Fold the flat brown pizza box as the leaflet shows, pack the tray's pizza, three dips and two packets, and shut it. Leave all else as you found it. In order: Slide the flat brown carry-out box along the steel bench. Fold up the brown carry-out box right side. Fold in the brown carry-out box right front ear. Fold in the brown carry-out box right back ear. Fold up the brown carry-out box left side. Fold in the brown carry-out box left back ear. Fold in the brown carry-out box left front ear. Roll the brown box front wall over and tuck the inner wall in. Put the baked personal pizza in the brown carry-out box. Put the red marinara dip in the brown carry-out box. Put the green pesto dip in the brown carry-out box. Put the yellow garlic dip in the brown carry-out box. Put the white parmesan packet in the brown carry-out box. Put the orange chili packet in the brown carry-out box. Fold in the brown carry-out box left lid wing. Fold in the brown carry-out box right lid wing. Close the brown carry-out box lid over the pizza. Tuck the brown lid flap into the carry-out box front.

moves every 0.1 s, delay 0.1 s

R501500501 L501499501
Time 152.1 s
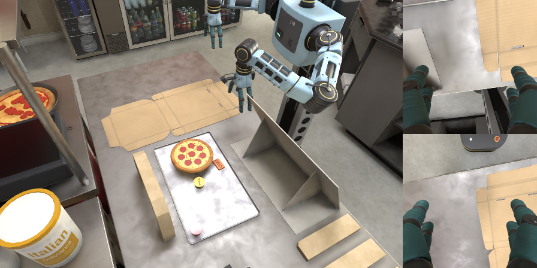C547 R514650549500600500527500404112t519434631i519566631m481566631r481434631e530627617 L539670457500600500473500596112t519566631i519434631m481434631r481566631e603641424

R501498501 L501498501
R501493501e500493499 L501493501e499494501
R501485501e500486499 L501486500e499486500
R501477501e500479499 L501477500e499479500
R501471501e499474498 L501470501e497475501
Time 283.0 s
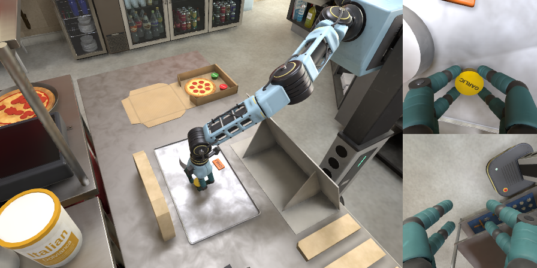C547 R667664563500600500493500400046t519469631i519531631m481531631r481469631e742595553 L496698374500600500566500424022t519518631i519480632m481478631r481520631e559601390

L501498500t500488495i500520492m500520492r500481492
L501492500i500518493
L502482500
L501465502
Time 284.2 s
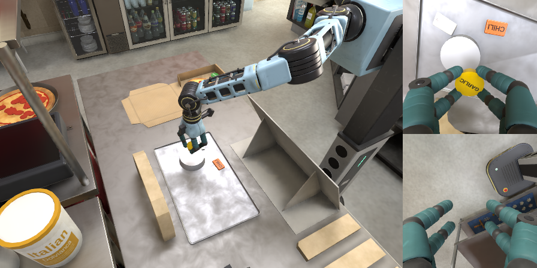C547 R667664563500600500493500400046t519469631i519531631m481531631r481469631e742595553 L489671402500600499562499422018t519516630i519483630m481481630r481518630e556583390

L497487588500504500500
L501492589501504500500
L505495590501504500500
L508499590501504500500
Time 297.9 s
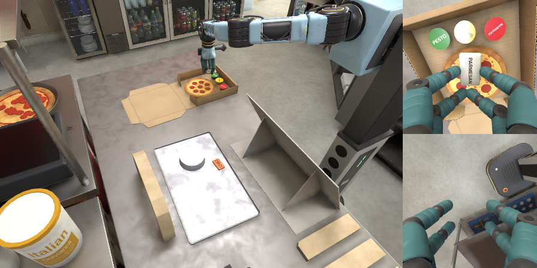C547 R667664563500600500493500400046t519469631i519531631m481531631r481469631e742595553 L508681529501600499525499403025t518521630i519480630m481490629r481501628e533599459

L514535535501482501500
L507537516
L503531505
L501520500
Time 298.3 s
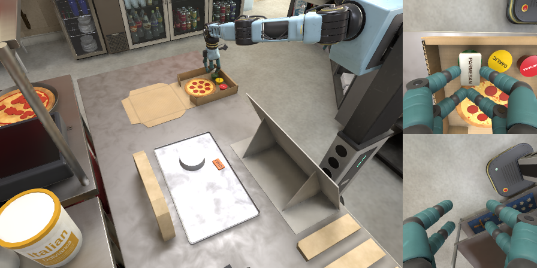C547 R667664563500600500493500400046t519469631i519531631m481531631r481469631e742595553 L513692542501600499544499410025t518521630i519480630m481490629r481501628e543608478

L500510498
hold
hold
hold
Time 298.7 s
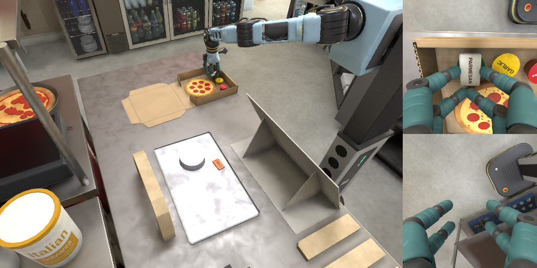C547 R667664563500600500493500400046t519469631i519531631m481531631r481469631e742595553 L513695542500600500544500410025t518521630i519480630m481490629r481501628e544609478

hold
hold
L501499498
hold
L501499498
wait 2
Lt500496499i500508498m500505498r500495498
Lt500501500i500501500m500501500r500501500
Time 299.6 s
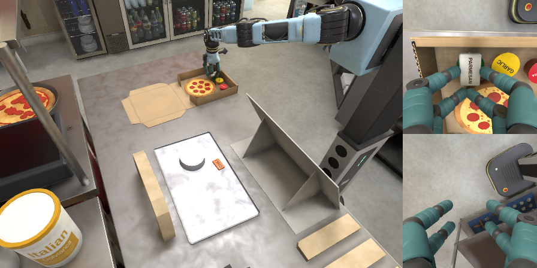C547 R667664563500600500493500400046t519469631i519531631m481531631r481469631e742595553 L513695542500600500544500410025t518521630i519480630m481490629r481501628e544609478

Lt500502500i500498500m500498500r500502500
Lt500504500i500496500m500496500r500504500
Lt500508500i500491500m500487501r500514501
Lt500509501i500491500m500486501r500521502
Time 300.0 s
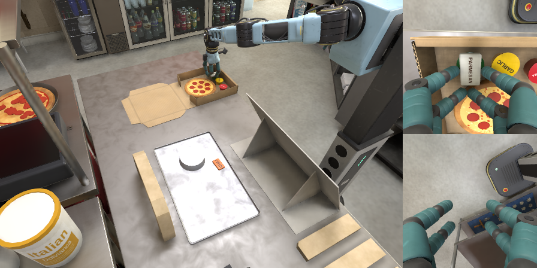C547 R667664563500600500493500400046t519469631i519531631m481531631r481469631e742595553 L513695542500600500544500410034t518525630i519476630m481485630r481506629e544609478

Lt500503501i500496500m500488501r500520502
Lt500499501i500500501m500493501r500514501
L501495499
L501489499r500504500
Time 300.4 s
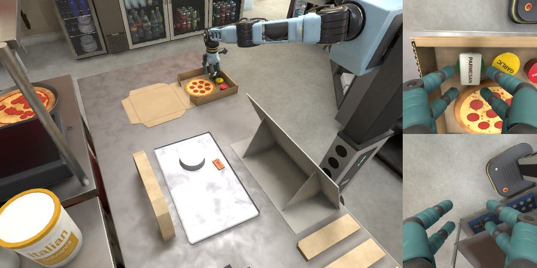C547 R667664563500600500493500400046t519469631i519531631m481531631r481469631e742595553 L513695542500600500544500410041t518528631i519472631m481474631r481526631e544609478

L500476495500499500500m500499500
L498462488500497500500m500499500e482477479
L493456471500492500500
L487463448500485500500
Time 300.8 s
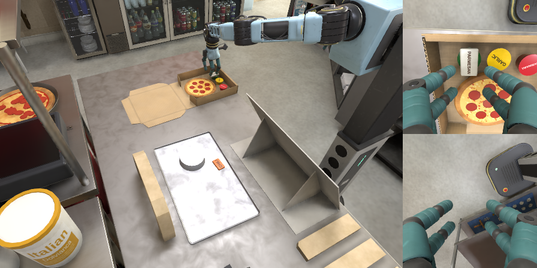C547 R667664563500600500493500400046t519469631i519531631m481531631r481469631e742595553 L512687540500600500546500411040t518528631i519472631m481473631r481527631e540606474

L483472428500479499500
L480478417499476499500
L479479413499474499500
L478480413499474499500
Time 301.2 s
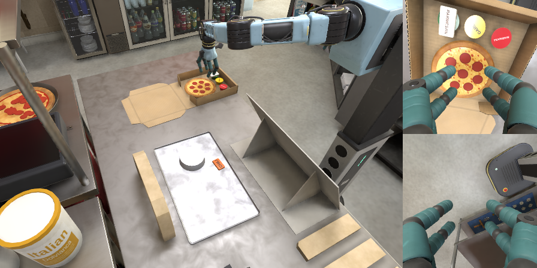C547 R667664563500600500493500400046t519469631i519531631m481531631r481469631e742595553 L506677518499600501564501423040t518528631i519472631m481473631r481528631e532598453

L479481413499474499500
L480481412499474499500
L483483412499474499500
L485485411499474499500
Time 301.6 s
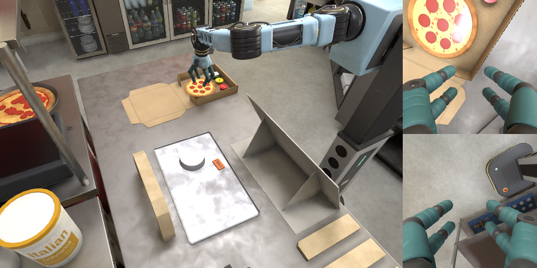C547 R667664563500600500493500400046t519469631i519531631m481531631r481469631e742595553 L497670487500600500586501448040t518528631i519472631m481473631r481528631e534591423

L488488411500474499500
L492490410500474499500e529486447
L496492410499474500500e532489451
L500495410499474500500
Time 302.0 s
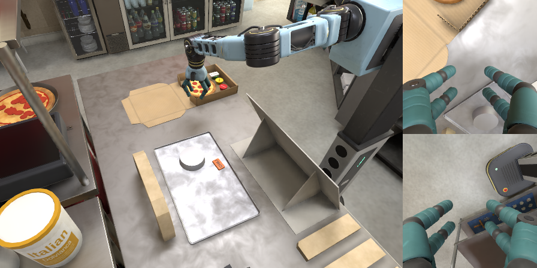C547 R667664563500600500493500400046t519469631i519531631m481531631r481469631e742595553 L493667461500600501596500472040t518528631i519472631m481473631r481528631e540586409

L504499411499474500500
L508502413499474500500
L514506417500474500500
L520511421500475500500
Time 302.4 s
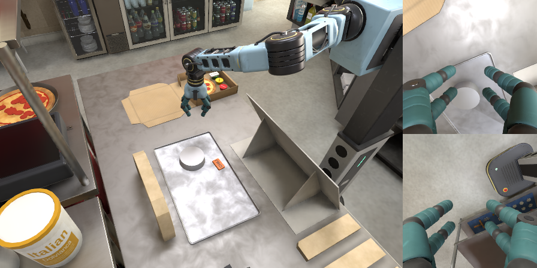C547 R667664563500600500493500400046t519469631i519531631m481531631r481469631e742595553 L494667429500600500600500505040t518528631i519472631m481473631r481528631e554582392

L529519428500475499500e535494476
L538526435499475499500e536496478
L546533443499475500500e536498480
L553538448499475500500
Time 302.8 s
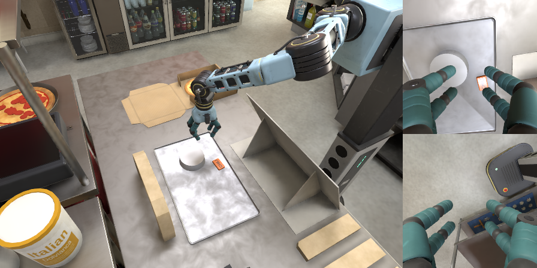C547 R667664563500600500493500400046t519469631i519531631m481531631r481469631e742595553 L504675406500600500594500533040t518528631i519472631m481473631r481528631e565580384

L547534460500479500500
L532522475
hold
hold
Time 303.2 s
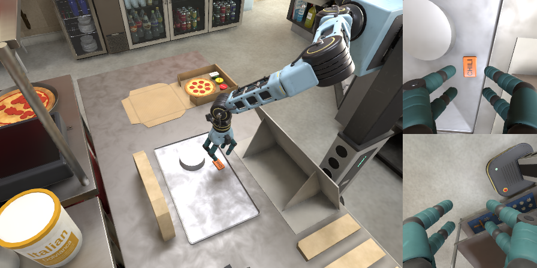C547 R667664563500600500493500400046t519469631i519531631m481531631r481469631e742595553 L515684396500600500587500550040t518528631i519472631m481473631r481528631e572580381

hold
hold
hold
L501499499
L500507499t500499500
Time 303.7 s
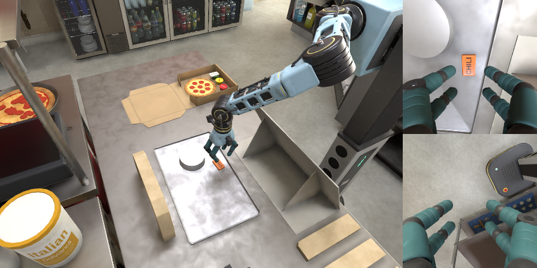C547 R667664563500600500493500400046t519469631i519531631m481531631r481469631e742595553 L516684396500600500587500550040t518528631i519472631m481473631r481528631e572580381

L498521498
L497531498
L498535499
L499531499
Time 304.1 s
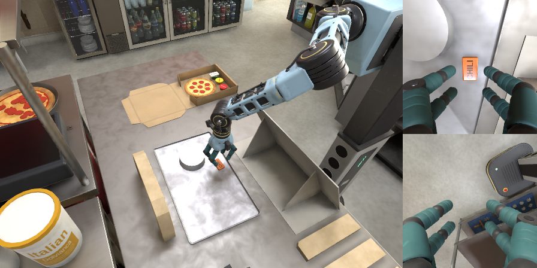C547 R667664563500600500493500400046t519469631i519531631m481531631r481469631e742595553 L515691395500600500587499550039t518527631i519472631m481473631r481528631e570583382

L500524499
L501515499
L501508500
hold
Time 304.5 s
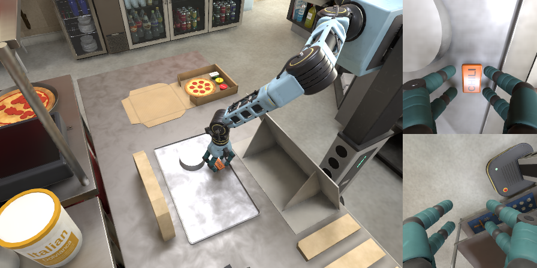C547 R667664563500600500493500400046t519469631i519531631m481531631r481469631e742595553 L514699395500600500587500550039t518527631i519472631m481473631r481528631e566588384

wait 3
Li500501499
Lt500495500i500506500m500505500r500495500
hold
Lt500494500
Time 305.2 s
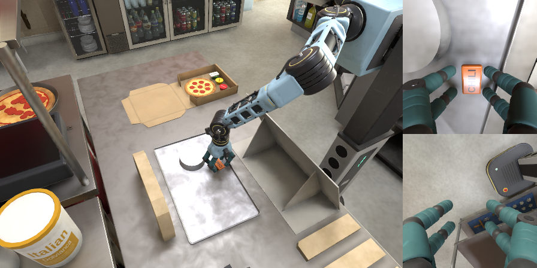C547 R667664563500600500493500400046t519469631i519531631m481531631r481469631e742595553 L515700395500600500587500550037t518526631i519474631m481473631r481527631e565589384

Lt500494500i500505500m500505500r500495500
Lt500494500i500506500m500505500r500496500
Lt501500500i500501500m500505500r500495500
Lt500496499i500506498m500505499r500496499
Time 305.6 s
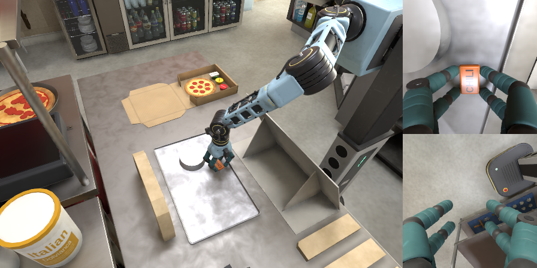C547 R667664563500600500493500400046t519469631i519531631m481531631r481469631e742595553 L515700395500600500587500550027t518521632i519478632m481478631r481522631e565589384

Lt500491497i500514495m500512496r500489496
Lt500486495i500521492m500519493r500482493
Lt500486494i500521492m500520492r500481492
L501496499r500482493
L501488500t500487495
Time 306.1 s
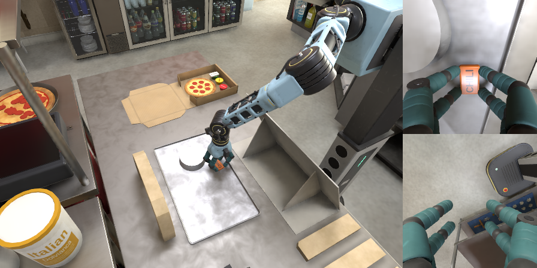C547 R667664563500600500493500400046t519469631i519531631m481531631r481469631e742595553 L514700395500600500587500550024t518519631i519479631m481480631r481520630e565589384

Re500501500 L500473500e511487494
L499455502500501500500e518480492
L489444511500506500500
L474442524500513500500
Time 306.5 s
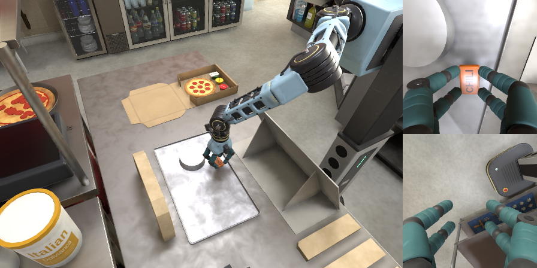C547 R667664563500600500493500400046t519469631i519531631m481531631r481469631e742595553 L514690396500600500587500549024t518519630i519479631m481480631r481520630e570583382

L460448539500520500500
L453455551500525499500
L455464561500528499500
L463472570500529500500
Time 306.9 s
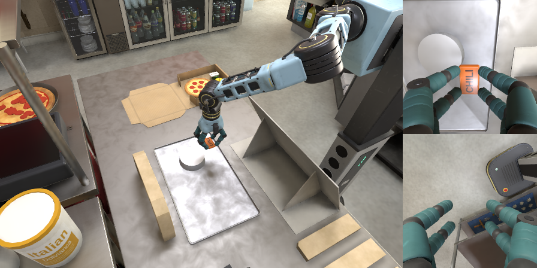C547 R667664563500600500493500400046t519469631i519531631m481531631r481469631e742595553 L502673408500600500596500529024t518519630i519479631m481480631r481520630e562580386

L473479577500530500500e463509526
L483486582500530500500
L491491586501529500500
L497497588501529501500
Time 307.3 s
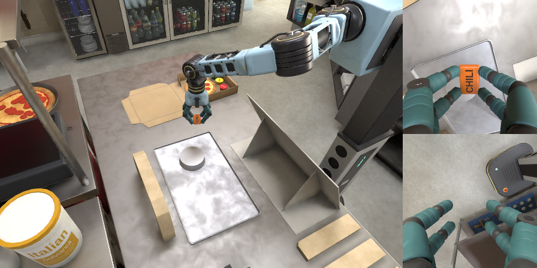C547 R667664563500600500493500400046t519469631i519531631m481531631r481469631e742595553 L493667433501600499600499496024t518519630i519479631m481480631r481520630e550583396

L504501588501528501500
L511504586501528501500
L519507583501528500500
L526510579501528500500
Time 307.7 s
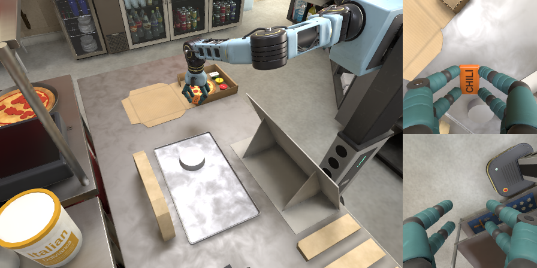C547 R667664563500600500493500400046t519469631i519531631m481531631r481469631e742595553 L495668462500600499593500464024t518519630i519479631m481480631r481520630e540587409

L532514576501528500500
L539517573501527500500
L544519570501527500500
L547520569501527500500
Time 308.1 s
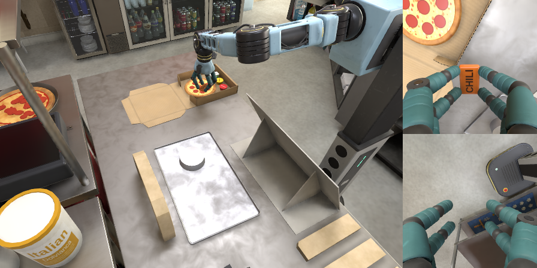C547 R667664563500600500493500400046t519469631i519531631m481531631r481469631e742595553 L504672485500600499580499440024t518519630i519479631m481480631r481520630e535590420

L549521567501527500500e489515555
L550521567501527500500
L544526558501523501500
L533534543501517501500t500488497m500520492
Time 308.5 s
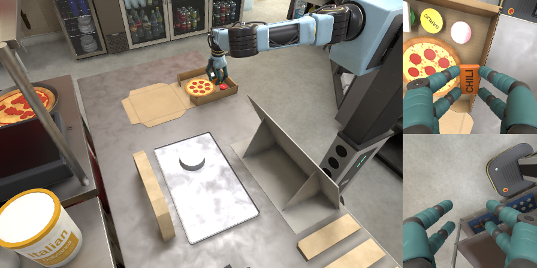C547 R667664563500600500493500400046t519469631i519531631m481531631r481469631e742595553 L520679507501600499558499418024t518519630i519479631m481480631r481520630e531595437

L520539524501510500500
L510536511
L504527502
L501516499
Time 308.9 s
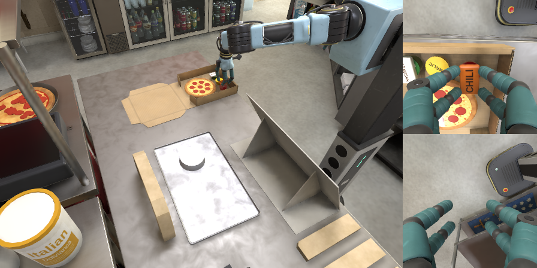C547 R667664563500600500493500400046t519469631i519531631m481531631r481469631e742595553 L528692519500600499544499410024t518519631i519479631m481480631r481520630e532602451

hold
hold
hold
hold
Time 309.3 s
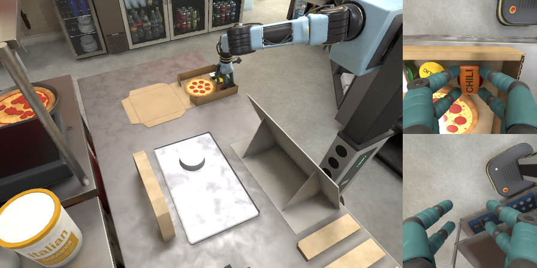C547 R667664563500600500493500400046t519469631i519531631m481531631r481469631e742595553 L528695518500600500544500410024t518519631i519479631m481480631r481520630e533603451

Lt500494498i500511497m500510497r500491498
Lt500499500i500499500m500499500r500501500
Lt500502500i500498500m500498500r500502500
L501499499t500504500i500496500m500496500r500504500
Lt500512500i500491500m500490500r500510500
Lt500512500i500490500m500490500r500511500
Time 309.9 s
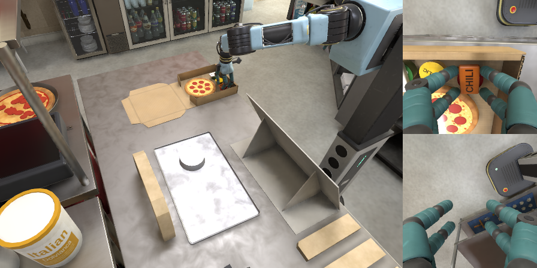C547 R667664563500600500493500400046t519469631i519531631m481531631r481469631e742595553 L528695518500600500544500410031t518522631i519476631m481477631r481523631e533603451

Lt500508500i500494500m500493500r500507500
Lt500502500
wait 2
L501496499
L501489499
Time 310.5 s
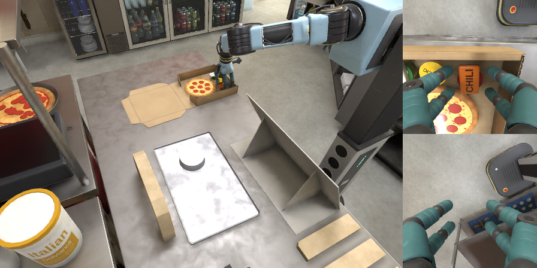C547 R667664563500600500493500400046t519469631i519531631m481531631r481469631e742595553 L528695518500600500544500410047t518532631i519469631m481469631r481531631e533603451

L502478499500502500500
L503464499500505500500
L508459499500513500500
L515464499500525500500
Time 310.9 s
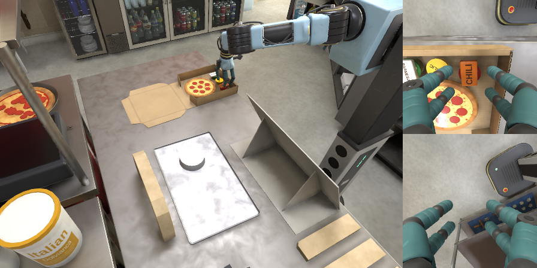C547 R667664563500600500493500400046t519469631i519531631m481531631r481469631e742595553 L529685518500600500539500408047t518531631i519469631m481469631r481531631e532599448

L522473499499535500500
L525480499499541500500e499493500
L527482499499544500500e499493501
L527483499500545500500e499493501
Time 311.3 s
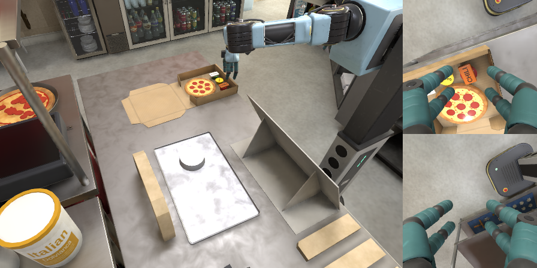C547 R667664563500600500493500400046t519469631i519531631m481531631r481469631e742595553 L537677518500600500498500400047t518531631i519469631m481469631r481531631e531596446

L527484499500545500500
L527484499500545500500
L527484498500545500500
L527483498500545500500
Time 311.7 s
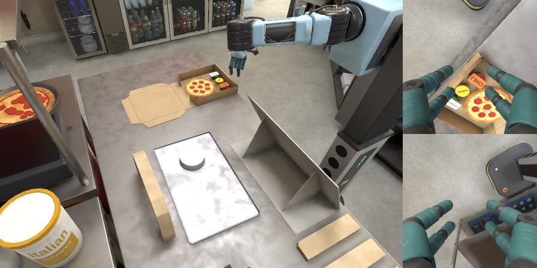C547 R667664563500600500493500400046t519469631i519531631m481531631r481469631e742596553 L544673518499600500454500411047t518531631i519469631m481469631r481531631e531595446

L527484499499545499500
L527484499499545499500
L527484499499545500500
L527484498500545500500e500495507
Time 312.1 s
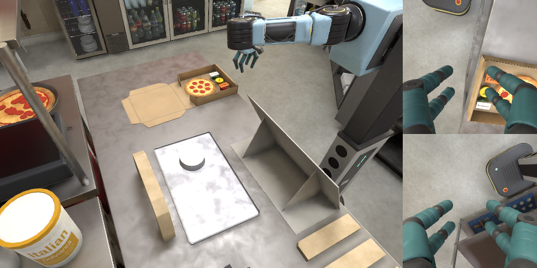C547 R667664563500600500493500400046t519469631i519531631m481531631r481469631e742596553 L553668517500600500416500446047t518531631i519469631m481469631r481531631e531594446

L528484499500544500500e500494509
L528484498500544500500e500492510
L527484498500545500500e500494509
L527484499500545500500
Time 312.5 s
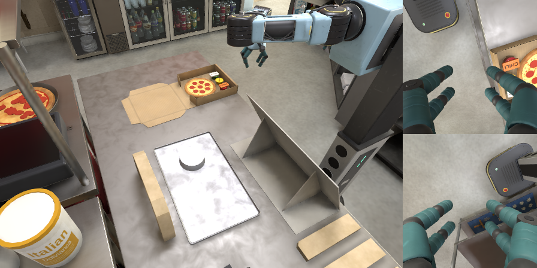C547 R667664563500600500493500400046t519469631i519531631m481531631r481469631e742595553 L563662517499600500400499500047t518531631i519469631m481469631r481531631e531592449

L527483499500545499500
L527484499499545499500
L522486498500537500500
L514491498500523500500
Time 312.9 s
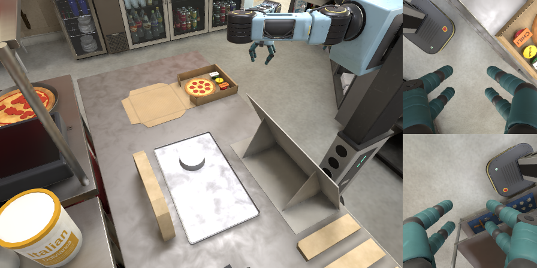C547 R667664563500600500493500400046t519469631i519531631m481531631r481469631e742595553 L571657517500600500412500548047t518531631i519469631m481469631r481531631e531591452

hold
hold
L501500499500501500500
hold
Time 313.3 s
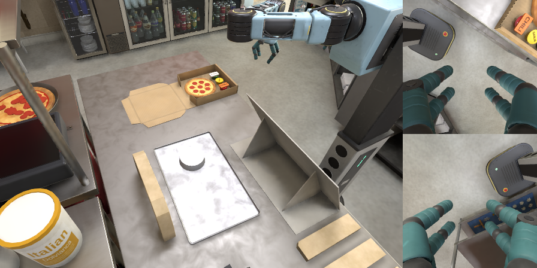C547 R667664563500600500493500400046t519469631i519531631m481531631r481469631e742595553 L573656516500600500417500556047t518531631i519469631m481469631r481531631e531591453

hold
B501499503
B504496509
B508493516
B511489523
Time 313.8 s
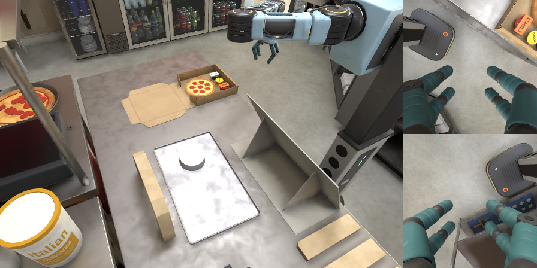C547 R665664564500600500495500400046t519469631i519531631m481531631r481469631e740595557 L572656516500600500416500555047t518531631i519469631m481469631r481531631e532591452

B515486530
B518484536
L501499500 B521482542
B523479548
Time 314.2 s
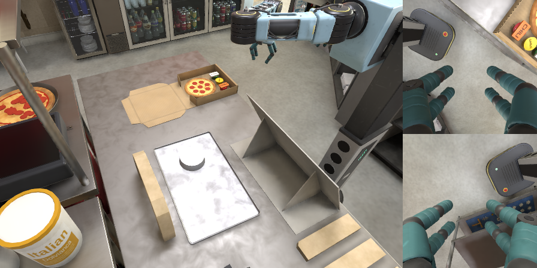C547 R659664572500600500503500400046t519469631i519531631m481531631r481469631e734595569 L570656517500600500412500548047t518531631i519469631m481469631r481531631e534591450

B526477554
B529475559
B532473564
B534471568
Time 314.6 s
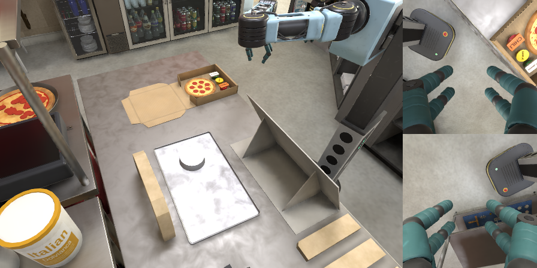C547 R644664585500600500519500402046t519469631i519531631m481531631r481469631e718595594 L564656516500600500406500533047t518531631i519469631m481469631r481531631e540591444

B536469572
B538468575
B539467578
B541466581
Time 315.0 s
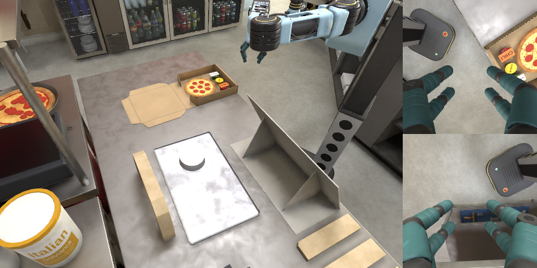C547 R620664598500600500539500408046t519469631i519531631m481531631r481469631e691595623 L558656514500600500401500512047t518531631i519469631m481469631r481531631e549591439

B542465583
B542465584
B543464585
B543464586
